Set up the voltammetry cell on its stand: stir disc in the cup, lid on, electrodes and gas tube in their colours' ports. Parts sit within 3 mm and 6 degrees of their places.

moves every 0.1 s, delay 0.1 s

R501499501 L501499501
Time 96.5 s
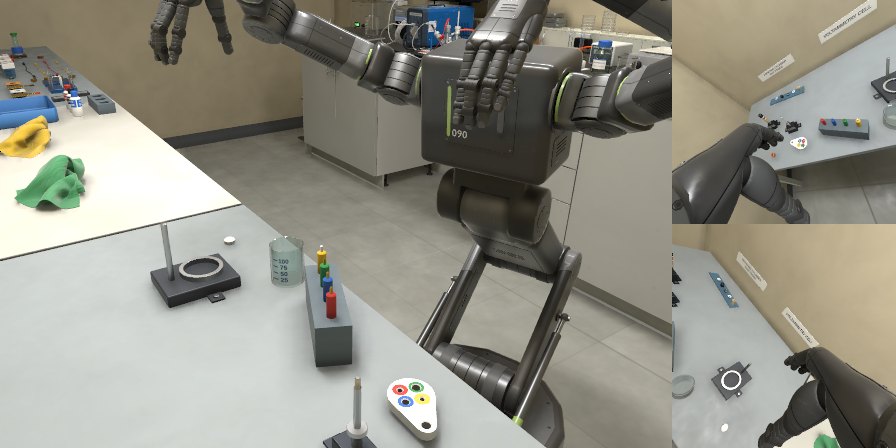C525 R440532485500600500439500421096t515488623i521606624m504606625r487607622l472604602e459525571 L544542431500600500561500579096t515512623i521394624m504394625r487393622l472396602e629528435

hold
Ri501500500r500489501l500498501
Ri502500500m501500500r500458494l502476507
Rm502500500r502437467l506446496
Rm502500500r503451448l507440468
Ri501500500l505463455
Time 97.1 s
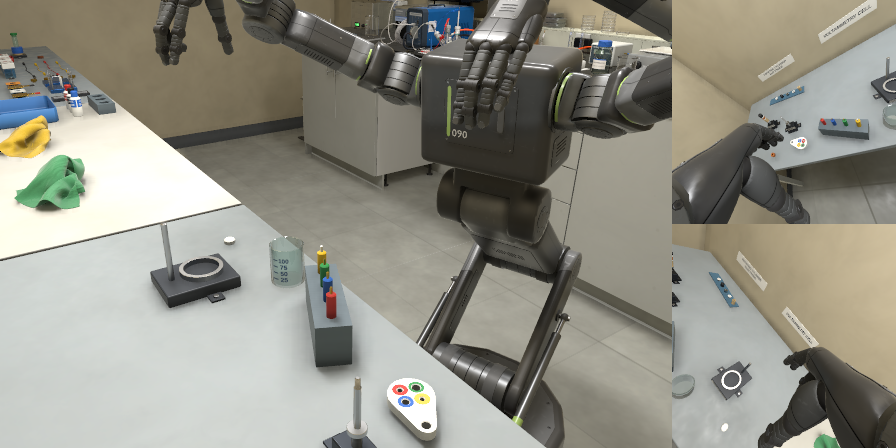C525 R440532485500600500439500421096t515488623i523605624m505606625r489549601l476560605e459525571 L544542431500600500561500579096t515512623i521394624m504394625r487393622l472396602e629528435

Rl501490466
hold
Ri500498501r500501495l500501494
R505505498500503500500t500505501i500492501m500495500
R510514494500508500500i500493501
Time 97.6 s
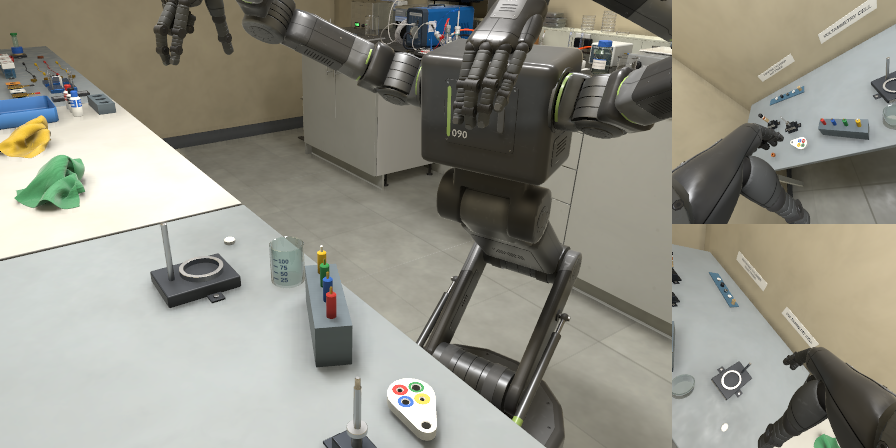C525 R440532485500600500438500421096t515488623i524604625m506606625r490540568l478538561e459525571 L544542431500600500561500579096t515512623i521394624m504394625r487393622l472396602e629528435

R515526489500513500500t500504501i500495500m500495500
R520534485500517500500t500505501i500498500m500495500
R523539483500519500500t500503501i500501500m501500500
R523539484500520500500t500511502i500496501m500496501r500500499l500501499
R523540484500520500500t500501500i500499500m500497500r499500500l500501500
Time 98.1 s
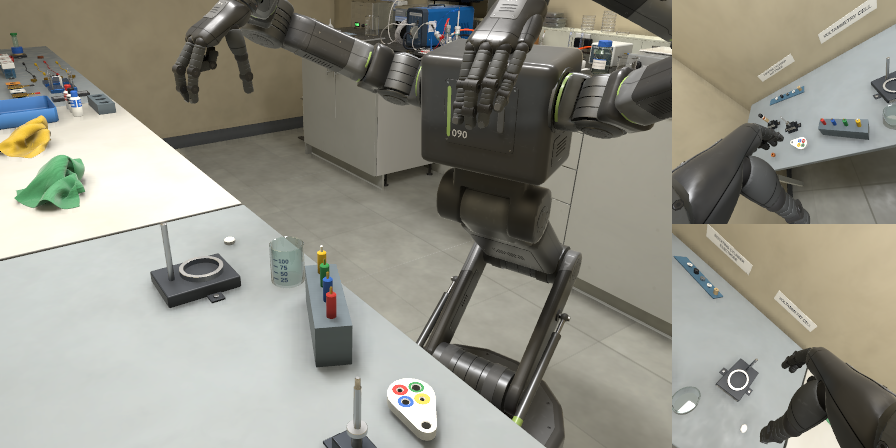C525 R450551477500600500417500444086t515497625i524597626m507599626r490540566l478539559e458528565 L544542431500600500561500579096t515512623i521394624m504394625r487393622l472396602e629528435

R523540483500520500500t500506501i500497501m500495500r500500499l500500499
R522539483500520500500t500518501i500491501m500490500r500500497l501500498
R523539484500521500500t500498499i500501499m500501500r500500501l501500500
R522538484500520500500t500499500i500501500m500499500r500500501
R522539484500520500500t500488498i500506499m500505500
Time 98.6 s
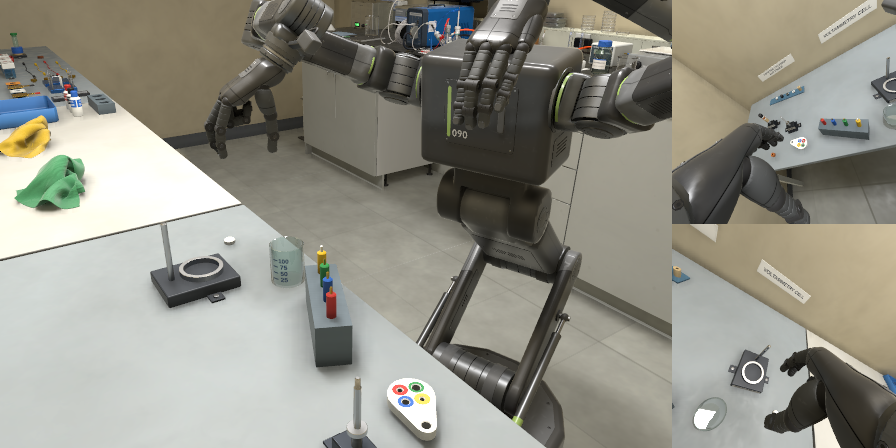C525 R461569469500600500404500473072t515506626i524592626m506593626r490540565l479539559e460530553 L544542431500600500561500579096t515512623i521394624m504394625r487393622l472396602e629528435

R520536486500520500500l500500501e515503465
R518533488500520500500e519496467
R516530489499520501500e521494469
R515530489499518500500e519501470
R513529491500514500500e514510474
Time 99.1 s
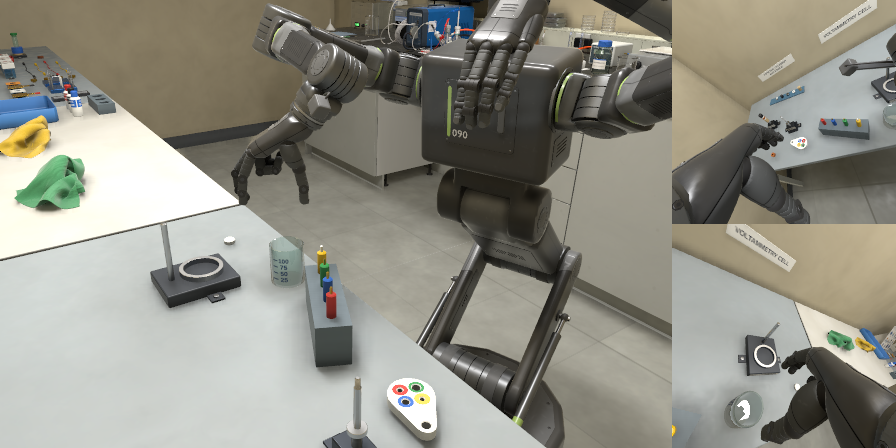C525 R470588462500600500400500509084t515497625i524596626m506596626r490540566l479539560e469531536 L544542431500600500561500579096t515512623i521394624m504394625r487393622l472396602e629528435

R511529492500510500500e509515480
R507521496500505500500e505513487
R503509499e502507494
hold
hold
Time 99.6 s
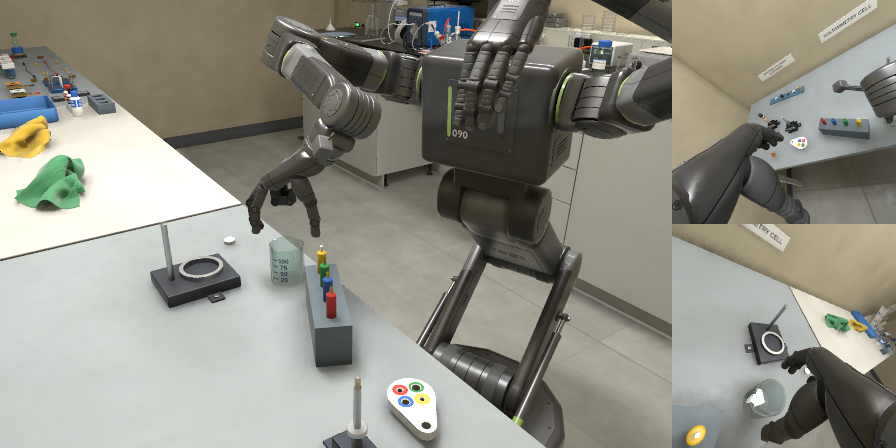C525 R475599459500600501402500521084t515497625i524596626m506596626r490540566l479539560e473536527 L544543430500600500561500579096t515512623i521394624m504394625r487393622l472396602e629528435

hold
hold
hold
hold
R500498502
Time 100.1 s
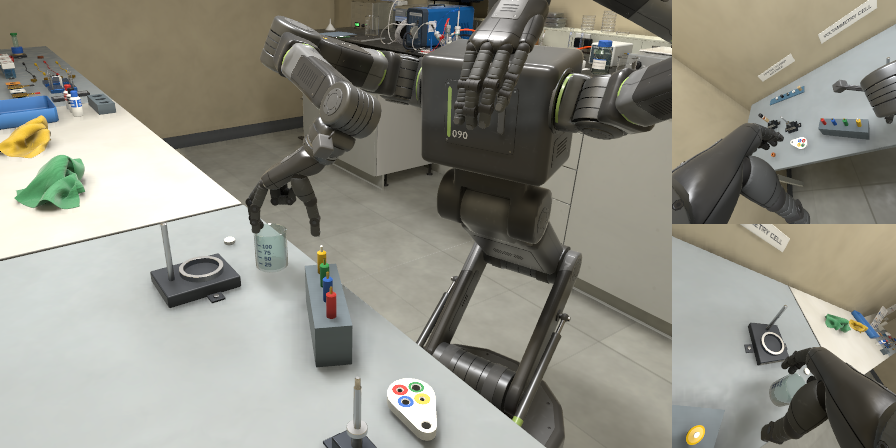C525 R474598459500600500402500520084t515497625i524596626m506596626r490540566l479539560e473536527 L544542430500600500561500579096t515512623i521394624m504394625r487393622l472396602e629528435

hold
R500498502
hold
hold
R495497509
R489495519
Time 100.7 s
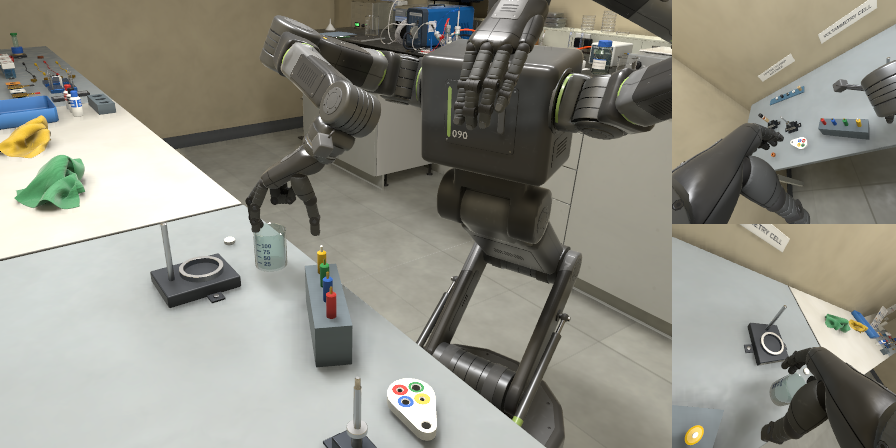C525 R474598460500600500402500520084t515497625i524596626m506596626r490540566l479539560e472536528 L544542430500600500561500579096t515512623i521394624m504394625r487393622l472396602e629528435

R483494528
R481496532
R484501527500501500500
R489505519
R495504510
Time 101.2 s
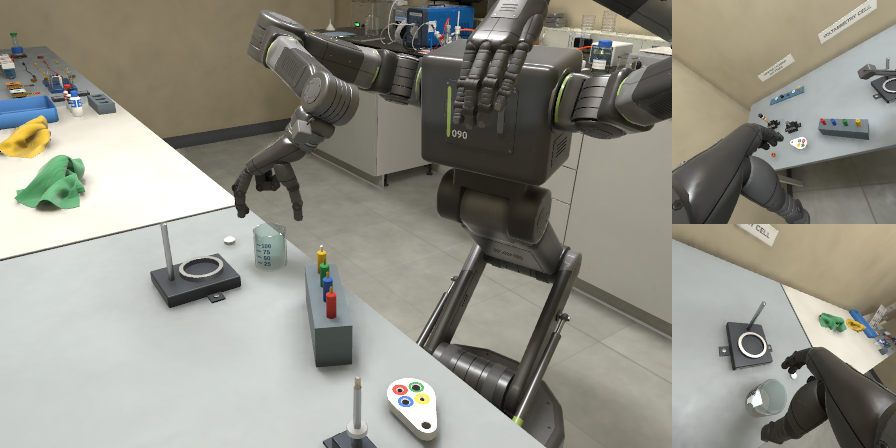C525 R466597472500600500402500521084t515497625i524596626m506596626r490540566l479539560e465535539 L544542431500600500561500579096t515512623i521394624m504394625r487393622l472396602e629528435

hold
hold
hold
R500499501
R500504500t500504500i500496500m500496500
R500514500
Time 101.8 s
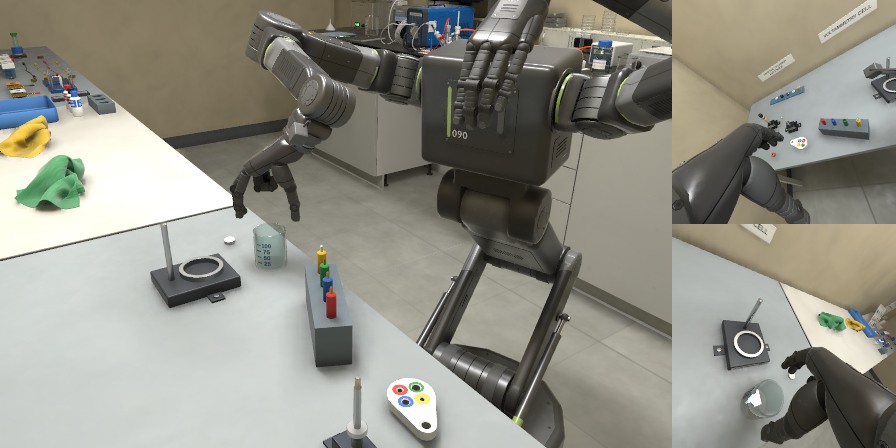C525 R465598474500600500402500521084t515497625i524596626m506596626r490540566l479539560e464535541 L544542430500600500561500579096t515512623i521394624m504394625r487393622l472396602e629528435

R501520500t500504500i500496500m500496500
R501521501t500504500i500496500m500496500
R500514501t500504500i500496500m500496500
R500506501t500504500i500496500m500495500
R500500501t500504500i500496500m500495500
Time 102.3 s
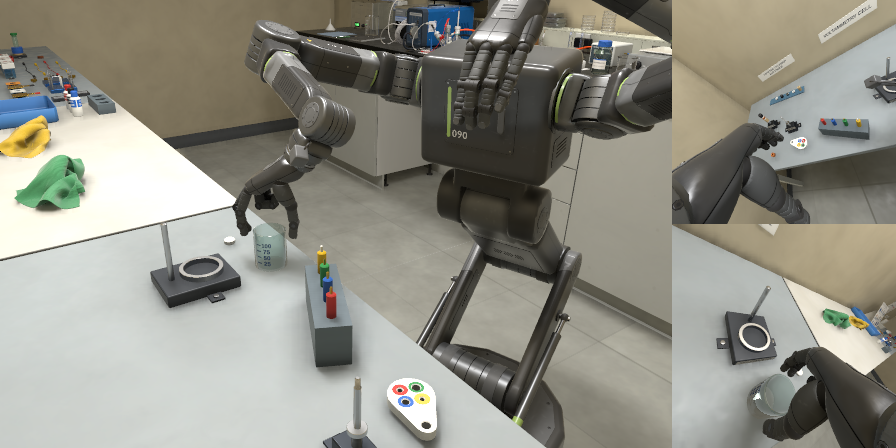C525 R465607473500600500402500521071t515504625i523589626m506590626r490540566l479539560e463539539 L544542430500600500561500579096t515512623i521394624m504394625r487393622l472396602e629528435

Rt500504500i500496500m500495500
Rt500504500i500496500m500495500
Rt500504500i500496500m500495500
Rt500504500i500496500m500494500
Rt500504500i500495500m500494500
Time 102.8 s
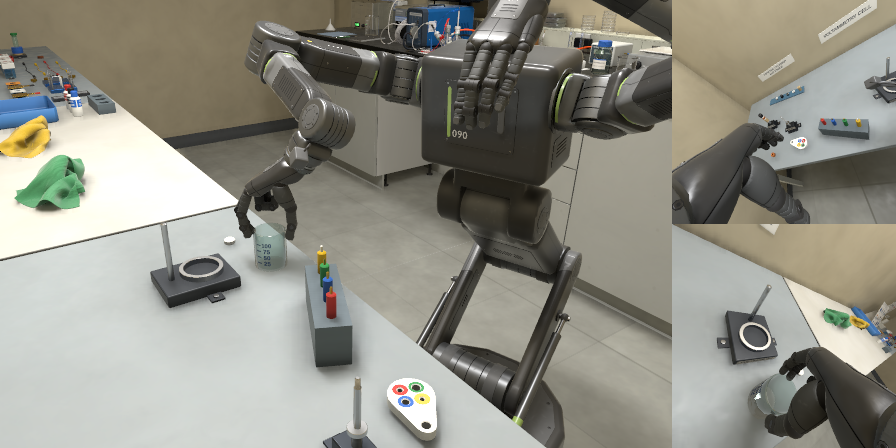C525 R465607473500600500402500521058t515509625i523583626m506582626r490540566l479539560e463540539 L544542431500600500561500579096t515512623i521394624m504394625r487393622l472396602e629528435

Rt500499500i500495500m500498500
Ri500495500m500500499
Rt500505500i500499500m500497499
Rt501515499i500496499m500493498r500500498l500500498
Rt501522497i499493499m500490498r500500497
R500497501t501521497i499491499m500489498r500500497l501500497
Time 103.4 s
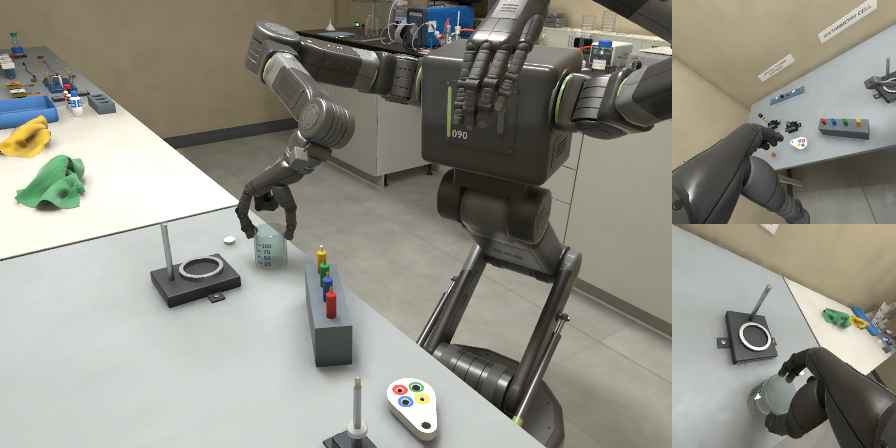C525 R465607473500600500402500521052t515511625i524579626m506578625r490540565l479539559e463540539 L544542430500600500561500579096t515512623i521394624m504394625r487393622l472396602e629528435

R499489501t501521496i499489498m500488497r500500497
R496479499t501521497m500487497r500500497l501501498
R485474492r500500497l501500498
R472476485i499490499r500500497l500500498
R463481481
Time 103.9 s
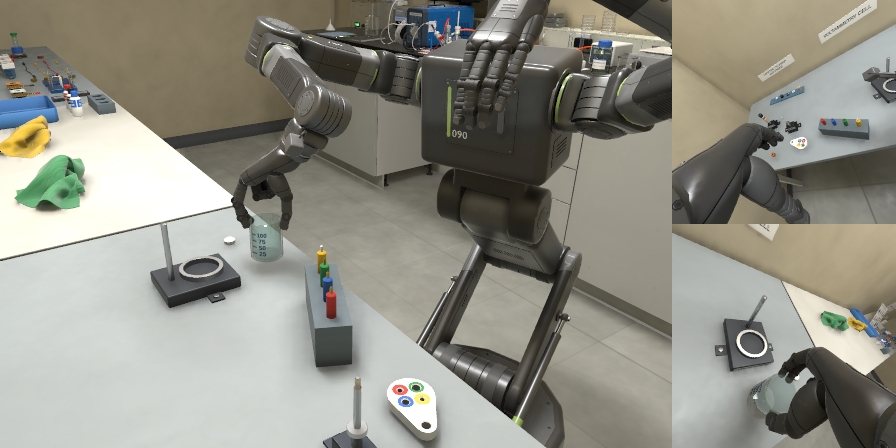C525 R463601472500600500402500521051t516512624i524578625m506577625r490540561l479540555e464537540 L544542431500600500561500579096t515512623i521394624m504394625r487393622l472396602e629528435

R460487479499500500500m500489497r500501497l500500498
R460492479
R462496480
R470502485r499501499l500501499
R481507491
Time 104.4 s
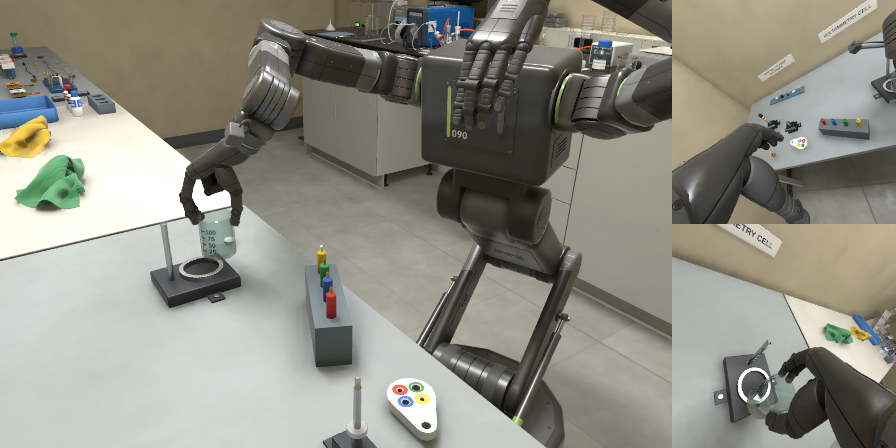C525 R443595460501600500402501521051t516512624i524578625m507577625r490541557l479540553e467539534 L544542430500600500561500579096t515512623i521394624m504394625r487393622l472396602e629528435

R491506496
Rr500502499l500501499
hold
hold
hold
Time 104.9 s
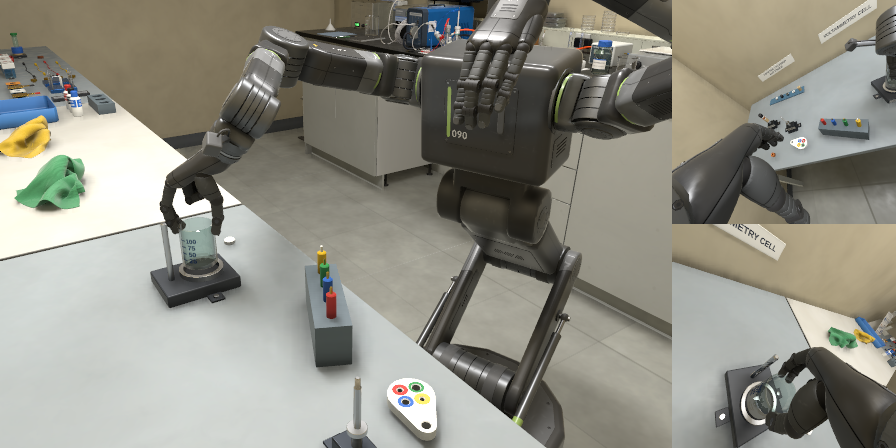C525 R438597458500600500402500521051t516512624i524578625m507577625r490543556l478541551e468541532 L544542431500600500561500579096t515512623i521394624m504394625r487393622l472396602e629528435

hold
R500501501
R500503501501500500500
R501504502
R501504501
R501504501
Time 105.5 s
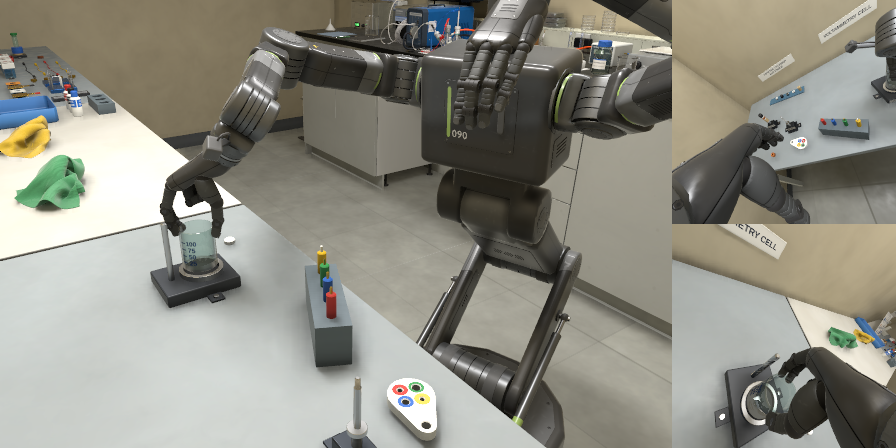C525 R437599458500600501402500521051t516512624i524578625m507577625r490543556l478541551e468542531 L544542430500600500561500579096t515512623i521394624m504394625r487393622l472396602e629528435

R500504501
R500504502
R500504502
R501504501
R500503501
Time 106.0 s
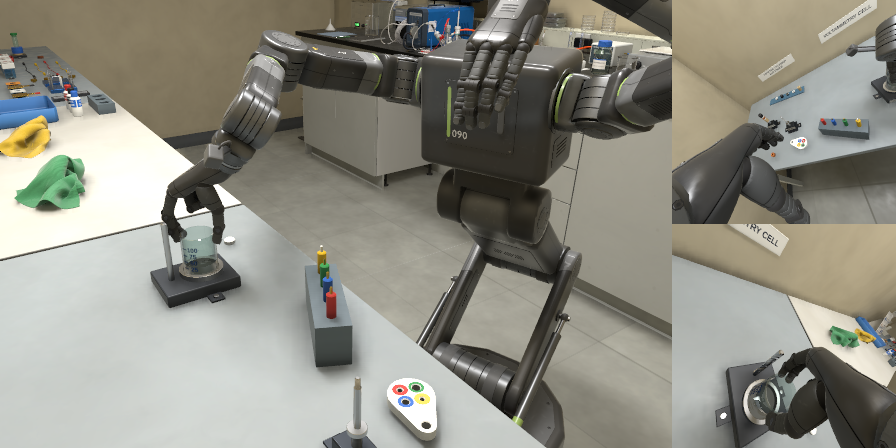C525 R437602458500600501402500521051t516512624i524578625m507577625r490543556l478541551e468543531 L544542431500600500561500579096t515512623i521394624m504394625r487393622l472396602e629528435

R500502501
hold
hold
R501503501t500511499i500495499m500494499
Rt501500500i500500501m500499500
Rt500499500i500501500m500501500
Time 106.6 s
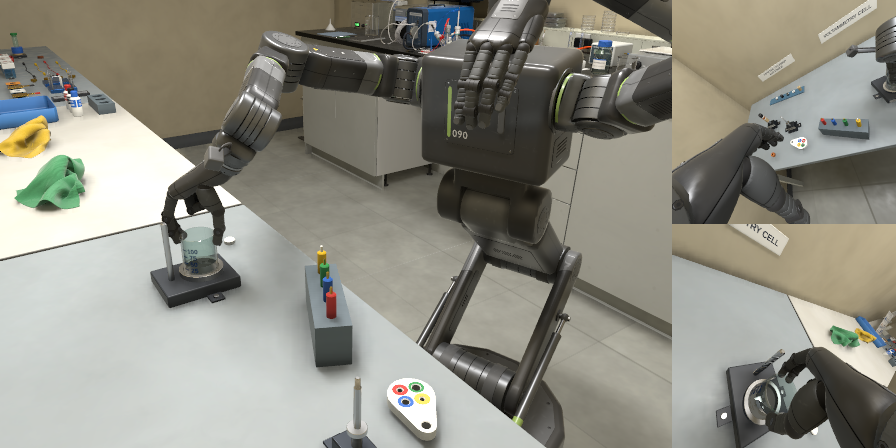C525 R437602458500600500402499521051t516511624i524578625m507577625r490543556l478541551e468544531 L544542431500600500561500579096t515512623i521394624m504394625r487393622l472396602e629528435

R500502501t500499500i500502500m500502500
R500500501t500499500i500502500m500502500
R501496501t500498500i500503500m500503500
R501488502t500492500i500509500m500509500r500498503l500499501
R501481502i500510500m500511500r500497504l501498505
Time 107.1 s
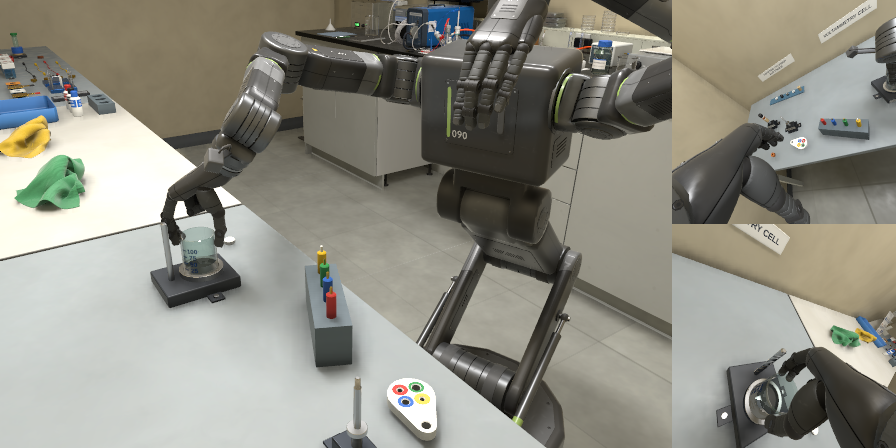C525 R438601458500600501402500521062t516506624i524584626m507583625r490543557l478541551e468543531 L544542430500600500561500579096t515512623i521394624m504394625r487393622l472396602e629528435

R500478501t499495500r500498507l500499504
R500481501t499499500l500499503
R500488501r500500504l500500502
hold
Rr500500502l501500502
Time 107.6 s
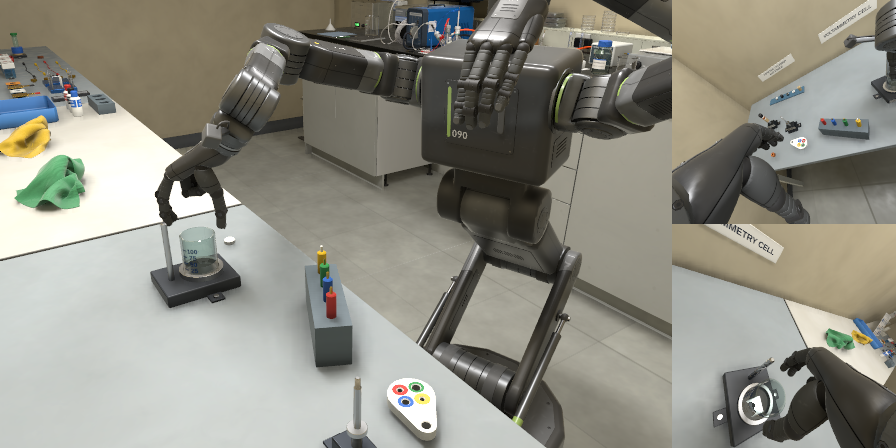C525 R437594458500600501402500521074t515502624i524591626m507591625r490540564l478540556e468540532 L544542431500600500561500579096t515512623i521394624m504394625r487393622l472396602e629528435

Rr500500502
Rl501500502
Rt504502501i500504499m500501500l500500501
Rt527518500i502519495m500512501r500498506l500500502
Rt550545489i506536486m500534497r498509535l500499514
Rt548569470i509543476m499547488r493551553l492520540
Rt524565464i507530478m499547475r488602523l478562538
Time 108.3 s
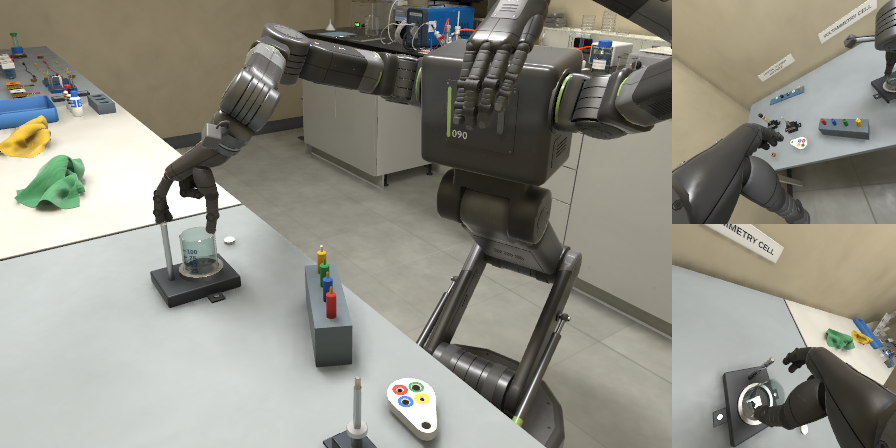C525 R437594458500600501402500521074t545520624i527612620m507607626r490538579l479538563e468540532 L544542431500600500561500579096t515512623i521394624m504394625r487393622l472396602e629528435

Rt504541474i504515485m499527480r490591494l472583504
Rt500516487i502509490m500515484r495550477l480561481
Rt497507496r498516485
Rr499507492l499506493
Rt497503499
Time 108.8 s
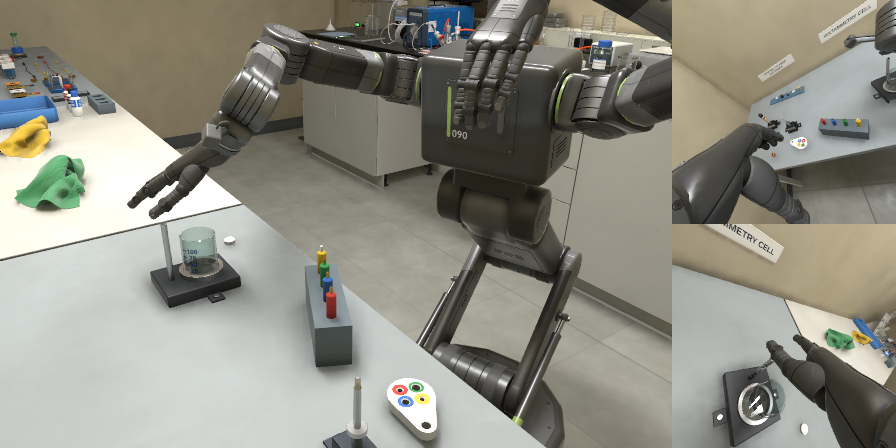C525 R437594458500600501402500521051t571585588i534645594m506656599r477644598l451622584e468540532 L544542431500600500561500579096t515512623i521394624m504394625r487393622l472396602e629528435

R502498502i499494507m500492510r501495506l501496505
R503498505t500501499i498489512m500485516r502489512l502491510
R505497508i498488512m500485514
R507498510i498485512m500484512r501489509l501494505
R509498511500500499500i498481513m500477513r502484511l501495503
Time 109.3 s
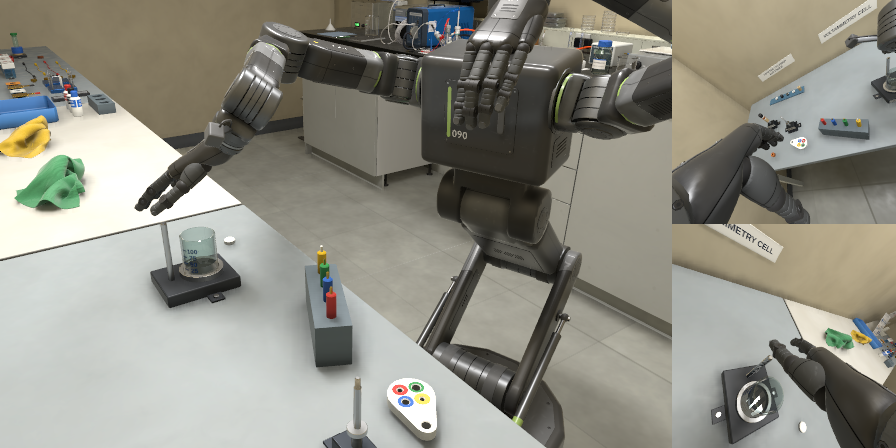C525 R439594460500600501402500521035t569588587i532634606m506641614r479637606l453613594e467539534 L544542430500600500561500579096t515512623i521394624m504394625r487393622l472396602e629528435

R509499513501500498500i497478512m500487508r502480512l501495503
R510498514501500497500i498489506m500487506r501489507l502494503
R511498515502500497500i499492503m500492503r501488505l502493502
R511498516502500497500l502492502
R512499517502500497500i500500499m500499501r500501499l499504496
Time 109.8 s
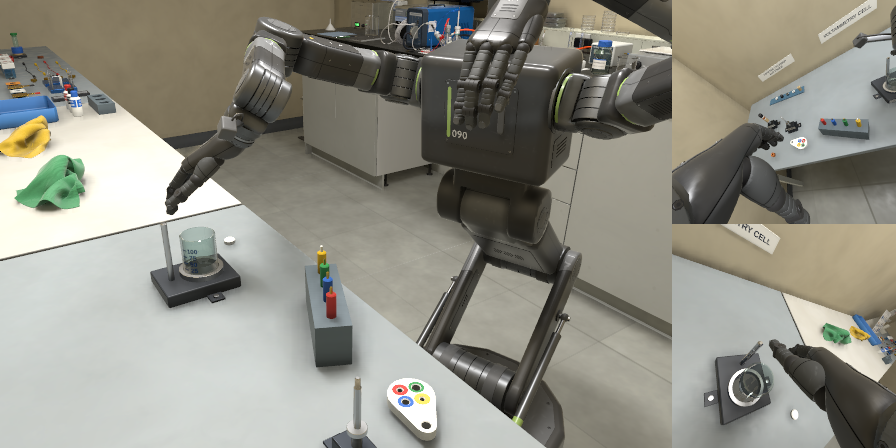C525 R444593466504600503402503521012t569588587i529611619m506618626r481614620l457600603e464537540 L544542431500600500561500579096t515512623i521394624m504394625r487393622l472396602e629528435

R512499517501500497500t499501500i500498500m500497501r501498501l500500499e496493513
R512499516501500497500t500499500i500499500m500499500l502494502e496495512
R512499516501500497500t500499500i500499501e496497511
R512500516502500497500t500499500
R511500517r500499500
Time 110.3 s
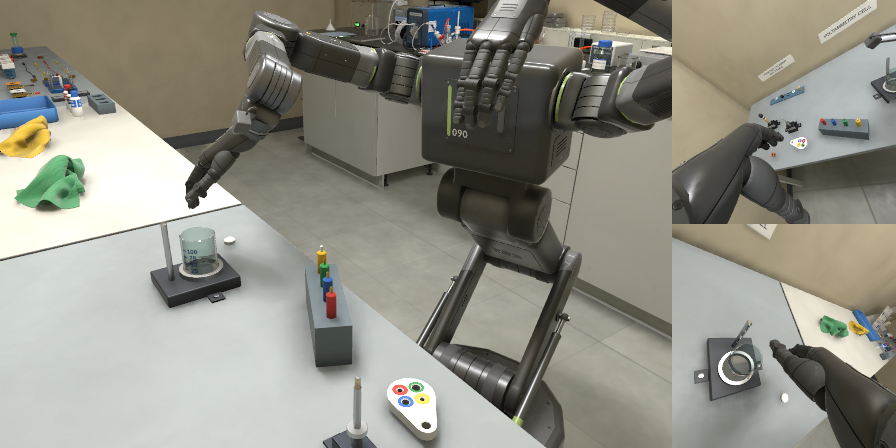C525 R449594474508600504403507521010t568588586i529609619m506616627r482610621l459595604e462535545 L544542431500600500561500579096t515512623i521394624m504394625r487393622l472396602e629528435

R512500516501499498500
R512501516502500497500
R512502516502500497500
R511504516502500497500
R511506515502500496500
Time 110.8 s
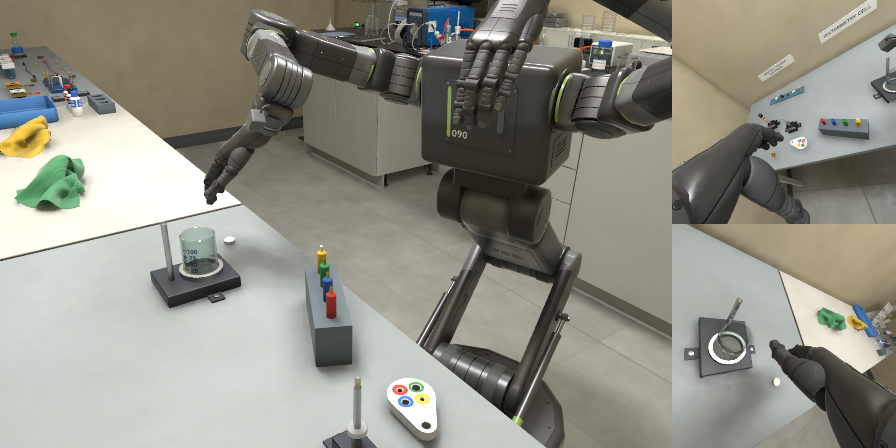C525 R455594482512599507403510521011t568587586i529609620m506616627r482609621l459594604e460535551 L544542431500600500561500579096t515512623i521394624m504394625r487393622l472396602e629528435

R510508514502500496500
R509510513501500497500
R508511511501500498500
R506512509501500498500
R504512506501500498500
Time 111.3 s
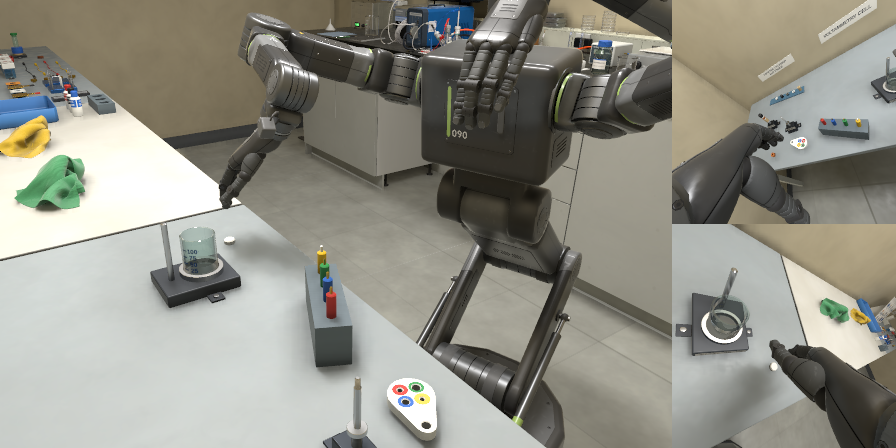C525 R460599489517598510404515522011t568587586i529609620m506616627r482609621l459594604e458537555 L544542431500600500561500579096t515512623i521394624m504394625r487393622l472396602e629528435

R503511504501500498500
R502509502
R501507501
R500504501
hold
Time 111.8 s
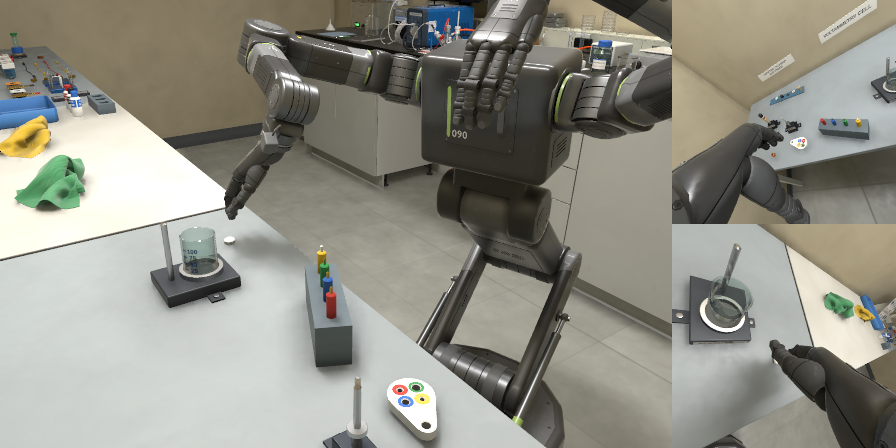C525 R461605490520597511404517522011t568587586i529609620m506616627r482609621l459594604e457540555 L544542431500600500561500579096t515512623i521394624m504394625r487393622l472396602e629528435

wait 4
R501499500
hold
hold
R501498501
hold
hold
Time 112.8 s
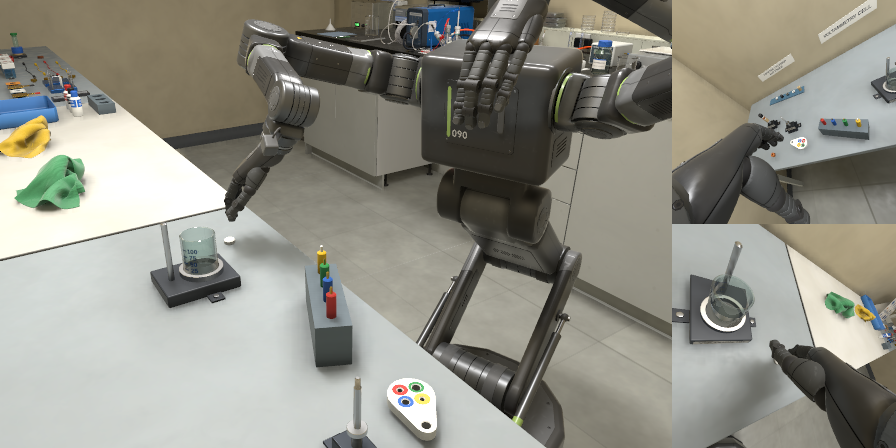C525 R461605490520597511404517522011t568587586i529609620m506616627r482609621l459594604e457540555 L544542431500600500561500579096t515512623i521394624m504394625r487393622l472396602e629528435

Rt502489507m498515493r505492501l506494503
Rt500491505r504485503l501489503
Rt506487506m499515493r501485503l498487502
Rt519468508m500514491r497485502l498487501
Rt518468507m500512491r498485501l501487501
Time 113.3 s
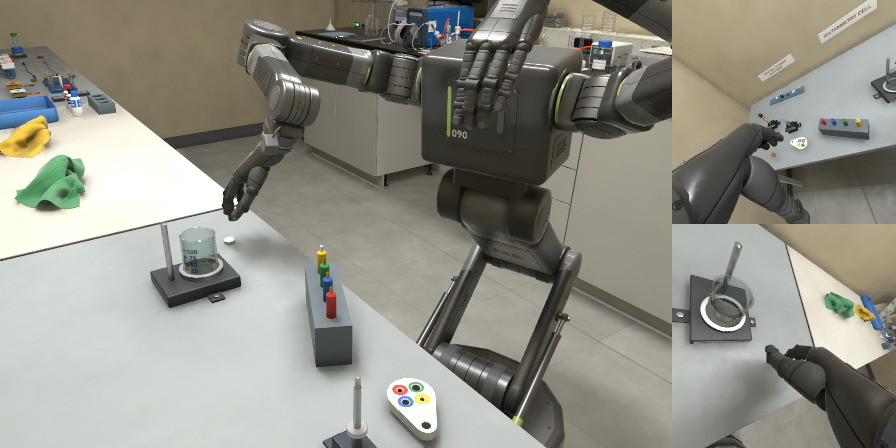C525 R462605490520597511404517522032t573575593i529609620m504634619r485594624l460581607e457540555 L544542431500600500561500579096t515512623i521394624m504394625r487393622l472396602e629528435

Rt512467506r500485500l503488500
Rt504472505r502485499l504488499
Rt504474502r502486498l504489498
Rt499476503r502486497l504489498
Rt493476504r502486496l504489497
